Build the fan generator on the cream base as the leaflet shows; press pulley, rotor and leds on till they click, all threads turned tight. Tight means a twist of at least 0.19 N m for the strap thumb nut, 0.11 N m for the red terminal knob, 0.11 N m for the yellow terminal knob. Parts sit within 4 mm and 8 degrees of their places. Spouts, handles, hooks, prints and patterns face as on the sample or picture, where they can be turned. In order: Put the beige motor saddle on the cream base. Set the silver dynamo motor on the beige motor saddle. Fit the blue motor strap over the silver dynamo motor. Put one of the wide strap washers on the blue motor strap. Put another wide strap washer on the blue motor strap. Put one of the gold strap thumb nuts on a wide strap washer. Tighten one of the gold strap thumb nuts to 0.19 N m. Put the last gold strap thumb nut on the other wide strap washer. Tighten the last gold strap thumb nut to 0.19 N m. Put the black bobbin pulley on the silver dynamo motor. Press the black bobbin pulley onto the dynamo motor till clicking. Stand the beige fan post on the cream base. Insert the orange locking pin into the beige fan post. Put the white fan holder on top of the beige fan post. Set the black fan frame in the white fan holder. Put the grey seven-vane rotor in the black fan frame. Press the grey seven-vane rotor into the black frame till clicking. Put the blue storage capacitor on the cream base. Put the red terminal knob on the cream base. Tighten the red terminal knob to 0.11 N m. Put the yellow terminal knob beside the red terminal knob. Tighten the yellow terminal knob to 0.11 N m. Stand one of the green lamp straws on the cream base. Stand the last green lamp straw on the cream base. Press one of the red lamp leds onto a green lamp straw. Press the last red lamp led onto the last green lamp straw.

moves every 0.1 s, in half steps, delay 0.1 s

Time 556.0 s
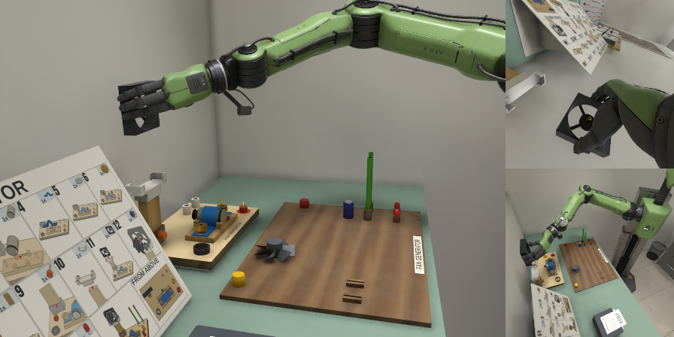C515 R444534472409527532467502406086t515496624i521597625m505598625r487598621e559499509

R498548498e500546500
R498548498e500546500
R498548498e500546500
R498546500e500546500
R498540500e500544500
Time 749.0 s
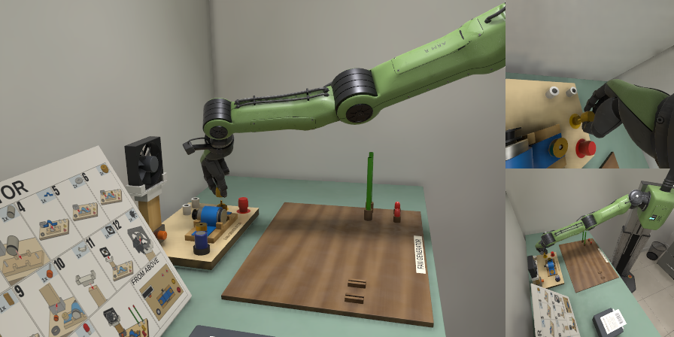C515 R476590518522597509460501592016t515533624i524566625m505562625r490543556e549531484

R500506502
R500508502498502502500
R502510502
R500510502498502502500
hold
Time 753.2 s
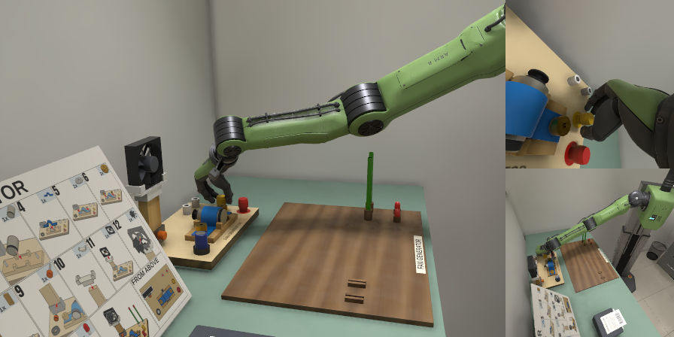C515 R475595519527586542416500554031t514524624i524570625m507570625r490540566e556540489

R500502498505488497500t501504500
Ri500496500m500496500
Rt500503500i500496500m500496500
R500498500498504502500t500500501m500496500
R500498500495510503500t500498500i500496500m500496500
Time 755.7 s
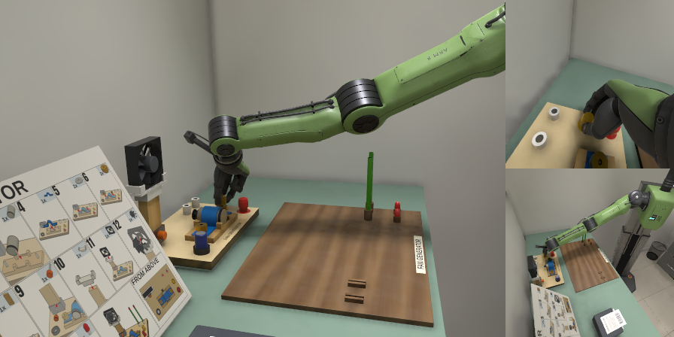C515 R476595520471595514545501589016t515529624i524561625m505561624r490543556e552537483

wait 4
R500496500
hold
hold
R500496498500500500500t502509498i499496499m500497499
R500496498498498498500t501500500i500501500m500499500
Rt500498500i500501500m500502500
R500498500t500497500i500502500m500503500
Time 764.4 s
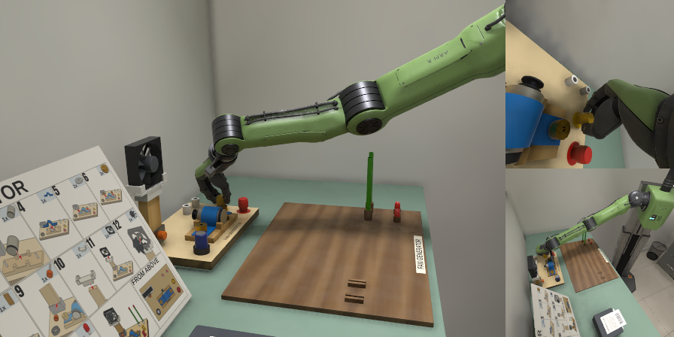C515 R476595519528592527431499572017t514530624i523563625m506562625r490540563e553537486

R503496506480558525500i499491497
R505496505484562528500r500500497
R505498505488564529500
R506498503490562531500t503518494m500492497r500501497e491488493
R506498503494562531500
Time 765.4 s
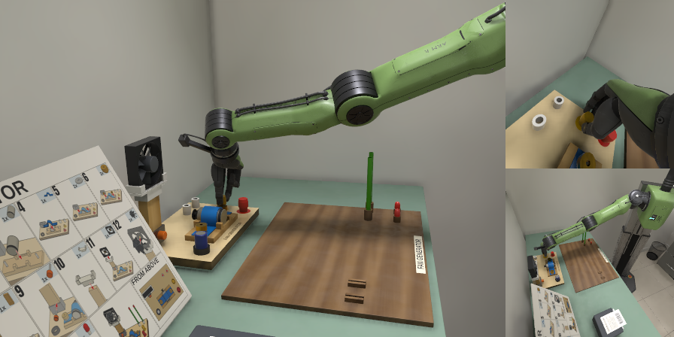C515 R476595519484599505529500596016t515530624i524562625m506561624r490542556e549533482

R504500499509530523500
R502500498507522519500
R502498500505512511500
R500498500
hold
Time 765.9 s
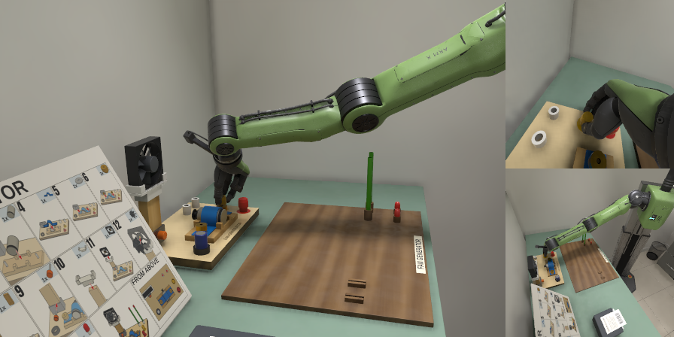C515 R477595519473595513545501589017t514530624i524562625m506561624r489543555e551536483

hold
Rt501509498i499495499m500497500
R500498500500500500500t499500500i500499500m500499500
Rt500498500i500501500m500501500
R500500500500498498500t500498500i500503500m500503500
R498500500499494496500t501497500i500504500m500504500
R498500502497488492500t501495500i500506500m500507500r500499503
R498498502494482485500t501496500m500506500r501498506
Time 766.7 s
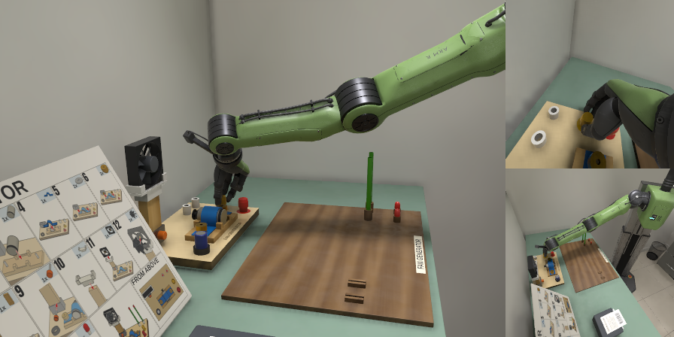C515 R476595519474596512542500591024t514526624i524566626m506564625r489543555e551535483

R498498502493474481500t500498500r501498508
R496498501493464475500m501502501
R496500501494454471500r500500505
R494500501497444467500r500500503
R494500501499440467500
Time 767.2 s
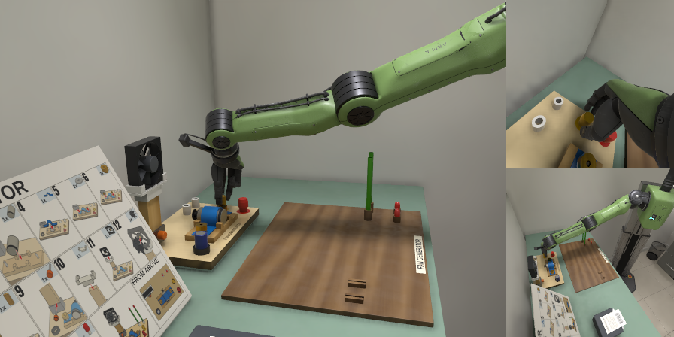C515 R476595520497600501507499600032t515523624i524570626m507570625r490541565e549532482

R494500499503436466500
R494500497507434467500
R495500495511432467500
R495500495515432468500
R497502494518434470500
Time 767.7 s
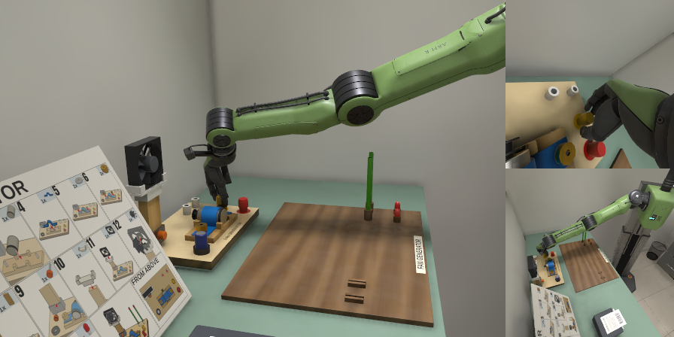C515 R476595519521597511456499590032t515523624i524570626m507570625r490540566e550534484

R497502492520438473500
R499502494519448478500
R499502494516458484500
R501502496514466488500
R501502496511476491500t500504500i500495500m500495500
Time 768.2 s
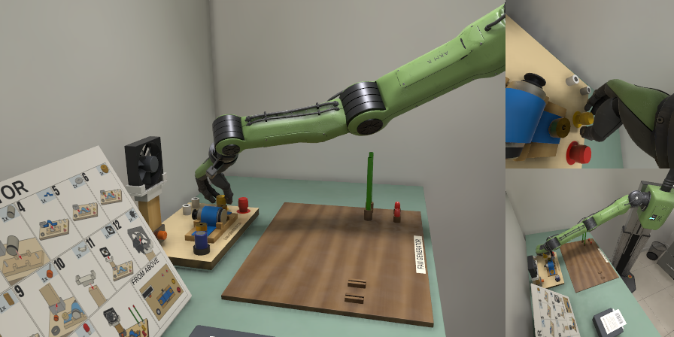C515 R476595519528588539419500559032t515523624i524570626m507570625r490540566e556540489

R500500498506488497500t500505500i500494500
Ri500494500m500494500
Rt500504500i499493500m500494500
R500500500498502500500t500504501i499498500m500494500
R500500500496508501500t500504500m500500499
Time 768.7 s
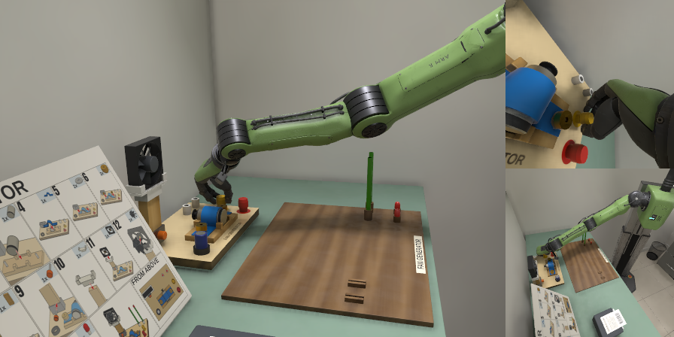C515 R476595519527585544415500552020t515528624i524564626m507563626r490540566e557540490

R500500500493516505500t501506498i499495498m499497498
R502500502489526509500t501512496i499491497m499493497r500500497
R501498504486534512500t502517494i499488496m499489496
R501498504481544518500t502514496i499490497m500492497r500500497
R503496506481554522500t502511497i499492498m500494498r500500497
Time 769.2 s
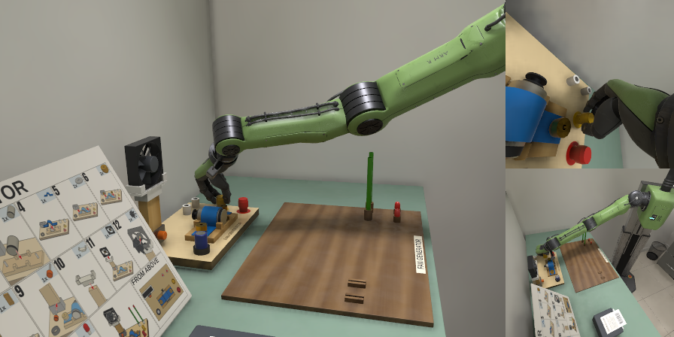C515 R476595519528591531427500569017t515530624i524562625m506562625r490541563e553537486

R503496505480560525500
R503498505484562528500t502513496m500494498r500500497
R506498503488562531500t502514495i498491497m500493497r500500497
R506498503492562531500t503515495
R506498501494562531500i498490497r500501497
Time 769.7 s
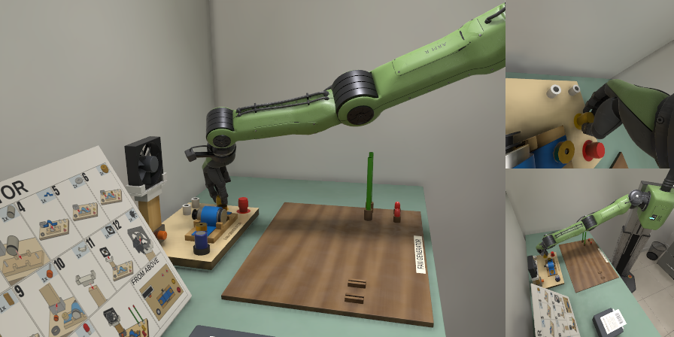C515 R476595520514599504473499596016t514530624i525562626m506561625r490541559e549532483

R506496501498562532500t503516496
R506498499501562533500
R506498497503558533500t504516495r500501499
R506498497506550531500
R505500497508540529500
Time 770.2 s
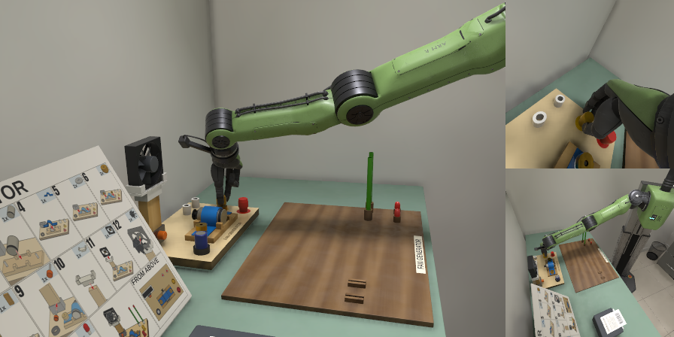C515 R476595519484599505530500596016t514530624i525562626m506561624r490542556e549533482

R505500497509530523500
R502498498505522519500
R500498500503512510500i497489496r500501500
R500498500
hold
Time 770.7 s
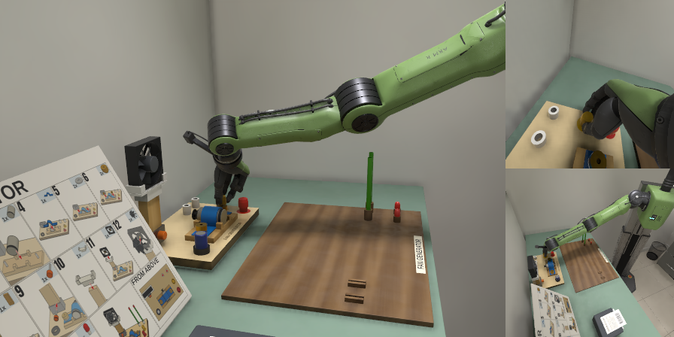C515 R477595519473595513545501589016t514530624i525562626m506561624r490543556e551536483

hold
Rt503508498i498495498m500497499
Rt500501500i501500500m500500501
R500496500500498500500t500499500i500501500m500502500
Rt500497500i500502500m500503500
R498498502499494496500t500497500i499504500m500504500
R498500502495490491500t501494500i499509499m500506500r500499502
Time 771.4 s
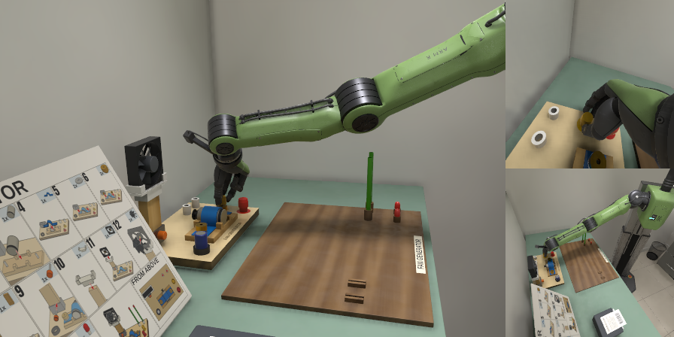C515 R476595519474596512543500590023t513527624i525565626m506564624r490543556e551536483

R498500502494482485500i499507499m500505500r500498506
R498500502493474481500t501498500i499504499m500504500r500497507
R496500501493462475500t501500500m500502501r500498506
R496498501494452471500r500499504
R494498501497444467500i500499500r500500503
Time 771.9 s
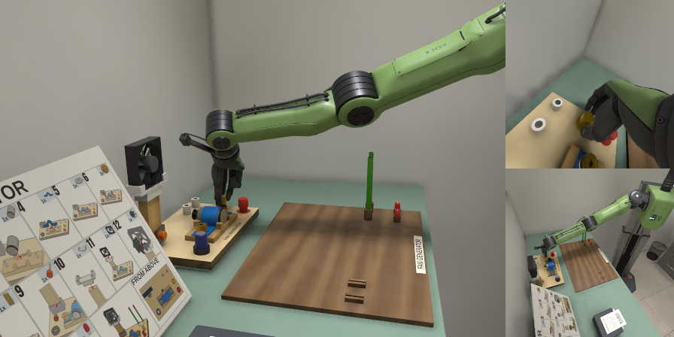C515 R476595520491600502517500599032t514523624i524571625m506570625r490540564e549532482

R494498501499440467500
R494500499502436468500
R494500497507434467500
R495502495511432467500
R495502493515432468500
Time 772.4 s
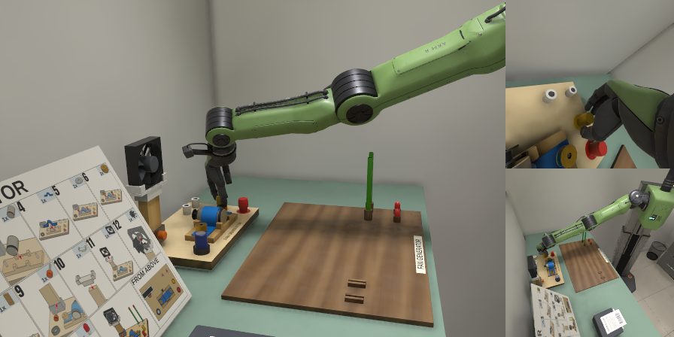C515 R476595520519598509461500592032t514523624i524570625m506570625r490540566e550532483

R497502494518434470500
R499502494520438473500
R499502494519448478500
R499502494516458484500
R501502494514468490500
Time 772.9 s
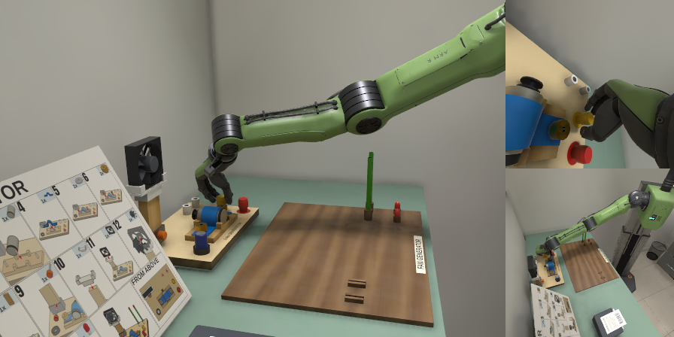C515 R476595519528589537421500561032t515523624i524570625m506570625r490540566e555539488

R501500496511476491500t500503501i500497501m500496500
R500500498506486497500t500504501m500495500
Rt500504500i500496500m500495500
Rt500506500i500493500m500495500
R500498500498504500500t500506500m500495500
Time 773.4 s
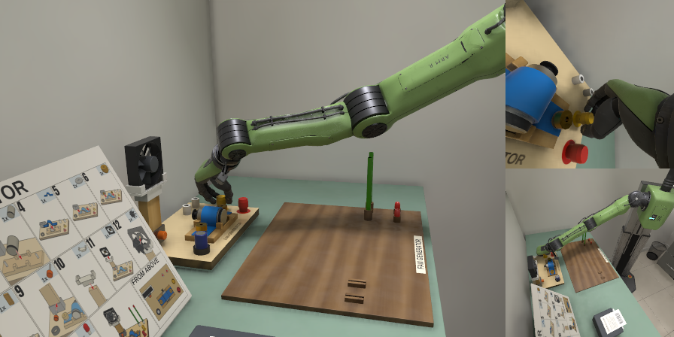C515 R476595519527585545414500552022t515528625i524565626m506564625r490540566e557540490

R500498500496510501500i500494500m500495500
R500500502493516505500t501504499i499497499m500498499
R500500502489524509500t501511496i499494497m500495497r500500498
R501498504486534512500t502518494i498492497m500493496r500500497
R501496504481544518500t502519494i499491497m500492497
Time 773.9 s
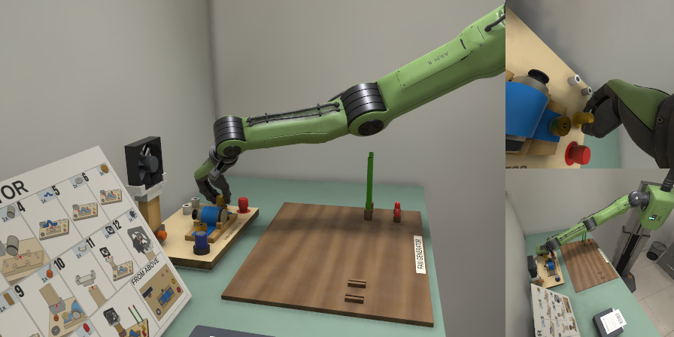C515 R476595519528590533425500566017t514530624i524563625m506562625r490540564e554538487

R501496504481554522500i499490497m500492497r500500497
R503496505480558525500r500500497
R503496505484562528500t503518494i498491497
R506496503488562531500m499492497r500500497
R506496503492562531500
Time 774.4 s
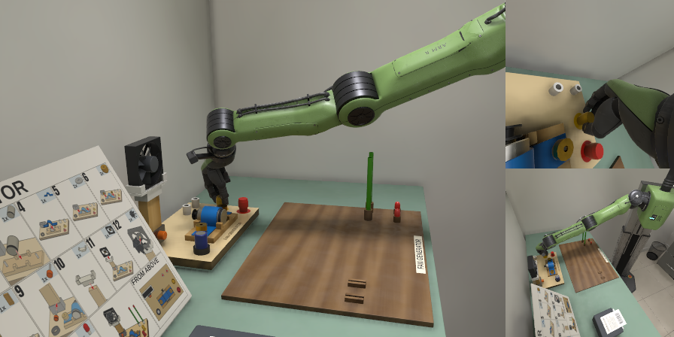C515 R476595519514599504473499596016t513531624i524562625m506561625r490540559e549532483

R506496503494562531500t505518494r500501497
R506496501498562532500
R506496499501562535500
R506498499503560535500r500501499
R506498499506550531500
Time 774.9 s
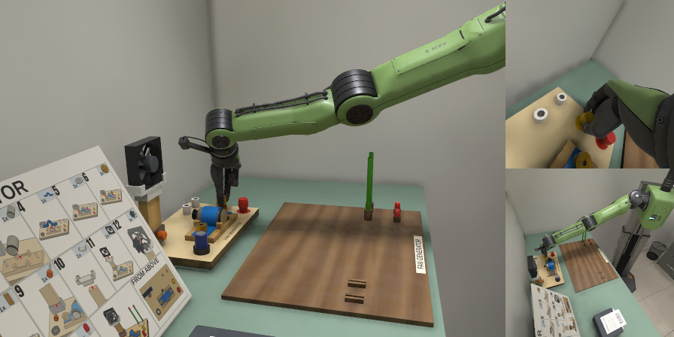C515 R476595519488599503522500598015t514531624i524562625m506561624r490541557e549532482

R504498499508540527500
R504498499509530523500i498490497r499501499
R502498498507520519500
R502498500505510511500
R500498500501504504500
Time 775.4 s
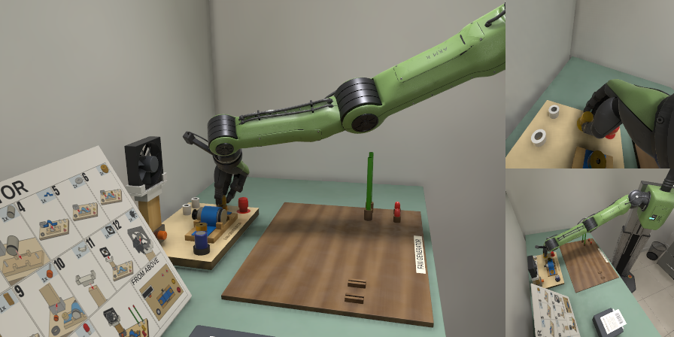C515 R477595519473595513544500590016t514531624i524562626m506560624r489543556e551536483

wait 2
Rt502509497i499495498m500497499
R500498500500498500500t499500500i500500499m500499500
Rt500499500i500502500m500502500
R500498500498498498500t500498500i500503500m500503500
R500498500497494495500t501497500i500504500m500505500
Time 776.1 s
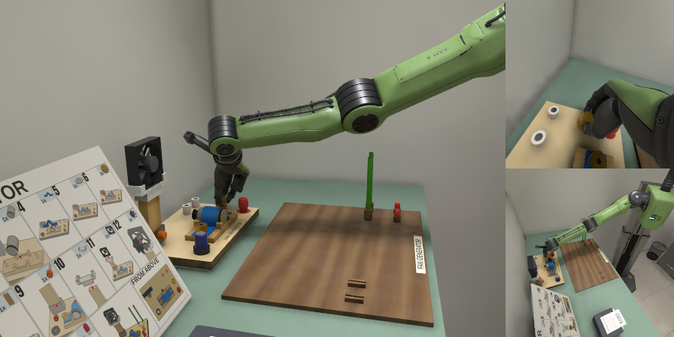C515 R477595519473595513544500590019t514528624i524564625m506561624r489543556e551536483

R498498502497490492500t501494500i500506500m500507501r500499502
R498498502496482485500r501498506
R498498502493474481500t501497500m501504501r501498508
R496500501493464475500r501498506
R494498501494454471500r500499504
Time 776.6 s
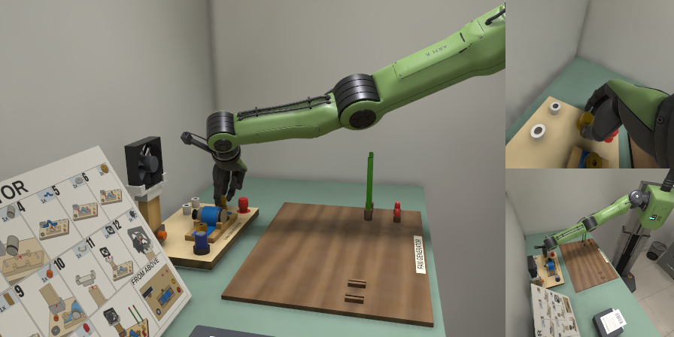C515 R476595519484598505530500595032t515523624i524571626m506569625r490541562e549533482

R494498501497444467500m500501500r500500503
R494500501499440467500
R494502499503436466500
R494500497507434467500
R495500495511432467500
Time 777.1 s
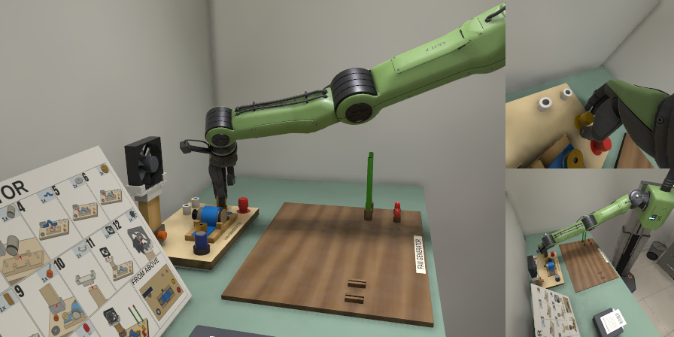C515 R476595520511599503478500598033t515523624i524571626m506570625r490540566e549532483

R495500493515432468500
R497502494518434470500
R497502494520438473500
R499502494519448478500
R499502494516458484500
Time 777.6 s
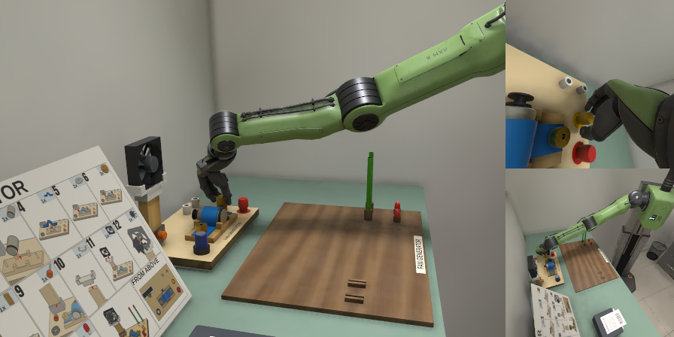C515 R476595519529591530428500570033t515523624i524571626m506570625r490540566e554538487

R501502496514468490500
R501502496511476493500t500504500i500495500m500496500
R500500498506486497500t500505500m500495500
Rt500505500i500494500m500495500
Rt500504500i500494500m500495500
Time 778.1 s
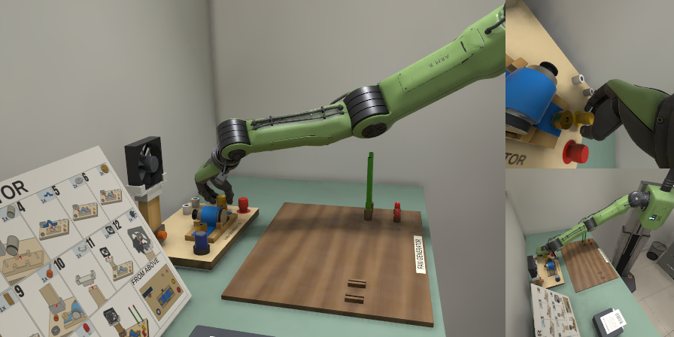C515 R476595519527585545414500552025t515526624i524566626m506566625r490540566e557540490

R500500500498504500500t500504500i500494500m500495500
R500500500496510501500t500504500i500499500m500495500
R500500500493516505500t500504499i499497499m500498499
R502500502489524509500t501511497i499494498m500496498r500500498
R501498504486534512500t502513496i499492498m500495497r500500497
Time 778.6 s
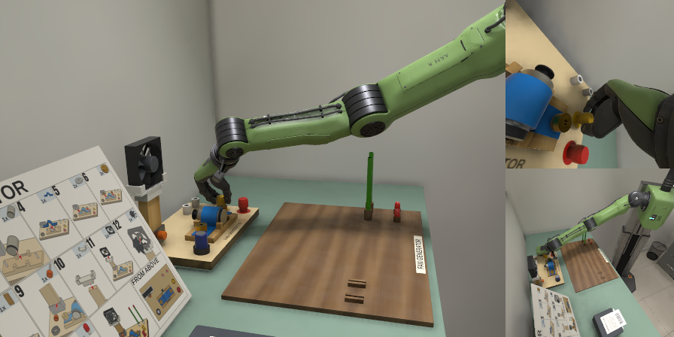C515 R476595519528588539419500558019t515529625i524563626m506563626r490540566e555539488

R501498504481546518500
R501498504481554522500t502513497i499491498m499493498r500500497
R503498505480558525500r500500497
R503498505484560528500t502514496
R506498503488562529500t503515496i498491497r500500497
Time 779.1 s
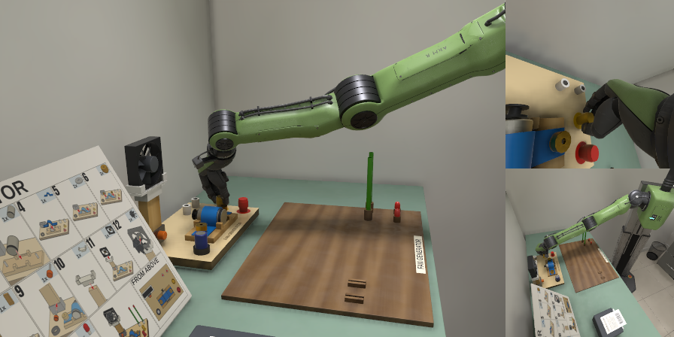C515 R476595519522597512452500588017t514530624i524562626m506562625r490540561e550533484

R506498503490564531500t503516495m500493497
R506498503494564531500t504516495i498490496r500501497
R506498501498562532500t504517495
R506500499501560533500r500501498
R506500497505558533500
